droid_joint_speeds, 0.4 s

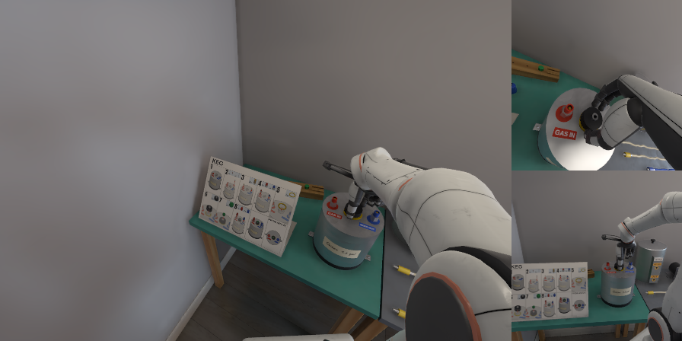R joints 22 -10 127 -38 36 35, 504 -216 241, 0 -1 -100, 70 -71 1, 60, tips 21 26 177, 34 107 178, 9 107 178, -14 57 94, -30 56 84. Torso joints 467. Base. Camera 27 153 787, 79 -3 -61, -4 -100 0

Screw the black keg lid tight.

[0.27, -0.02, 0.01, 1.23, -0.21, -1.76, 0.56, 0.000, 0.000, 0.000, 0.000, 0.000, 0.000, 0.000, 0.000, 0.000, 0.000, 0.000, 0.000, 0.000, 0.000, 0.000, 0.000, 0.000, 0.000, 0.000]
